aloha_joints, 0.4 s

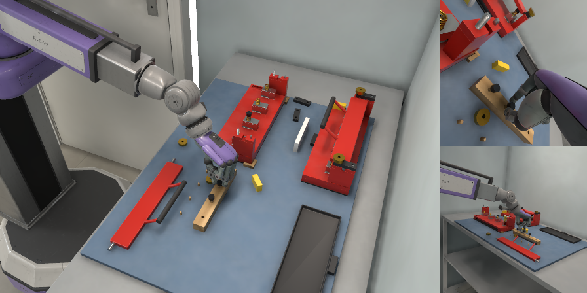R joints 0 78 89 -17 -41 -1, 722 -31 56, 2 -30 -95, 100 8 0, 0, tips 15 37 121, 16 63 122, 6 34 82, -8 30 74, -17 31 65. Torso joints 668. Base. Camera 1029 -627 820, -33 64 -69, 89 46 0
[-0.007, 1.367, 0.089, -0.298, -0.709, -0.016, 0.00, 0.015, 0.037, 0.121, 0.016, 0.063, 0.122, 0.006, 0.034, 0.082, -0.008, 0.030, 0.074, -0.017, 0.031, 0.065, 0.668, 0.000, 0.000, 0.000]

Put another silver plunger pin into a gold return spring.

[-0.005, 1.375, 0.088, -0.294, -0.717, -0.022, 0.00, 0.016, 0.046, 0.119, 0.017, 0.055, 0.120, 0.007, 0.032, 0.076, -0.008, 0.028, 0.067, -0.016, 0.029, 0.060, 0.668, 0.000, 0.000, 0.000]
